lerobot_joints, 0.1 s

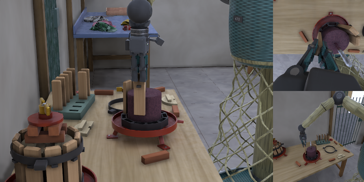R joints 123 -12 32 79 -27 -49 87, 785 178 991, 0 0 -100, -65 -76 0, 13. Torso joints 712. Base. Camera 1421 1436 1363, -42 -86 -29, -90 44 0
{"j1.pos": 123.4, "j2.pos": -12.4, "j3.pos": 32.2, "j4.pos": 78.8, "j5.pos": -27.0, "j6.pos": -49.5, "j7.pos": 87.1, "grip.pos": 12, "t1.pos": 712.1, "forward.pos": 0.0, "left.pos": 0.0, "turn_left.pos": 0.0}

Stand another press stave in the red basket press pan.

{"j1.pos": 122.6, "j2.pos": -12.8, "j3.pos": 31.6, "j4.pos": 78.9, "j5.pos": -27.2, "j6.pos": -48.3, "j7.pos": 87.2, "grip.pos": 0, "t1.pos": 712.9, "forward.pos": 0.2, "left.pos": 0.0, "turn_left.pos": 0.0}
